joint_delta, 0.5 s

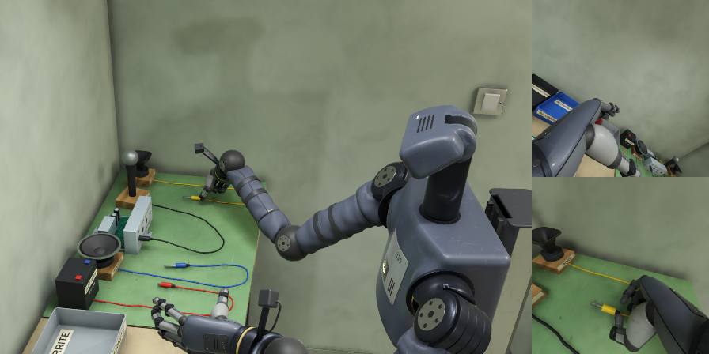R joints 43 12 51 76 149 72 -127, 550 -655 23, 48 3 -88, -17 -98 -13, 10, tips 17 29 106, 18 65 108, 7 43 74, -10 40 66, -22 39 60. L joints 36 13 18 126 57 -90 70, 525 190 352, 27 -95 -18, -96 -28 0, 96, tips 15 12 123, 21 -106 124, 4 -106 125, -13 -107 122, -28 -104 102. Torso joints 679. Base. Camera 461 1052 1128, -5 -85 -52, -100 3 5

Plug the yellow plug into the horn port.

R502501495475492482516499t500500500i500500500m500500500r500500500l500500500 B500500500
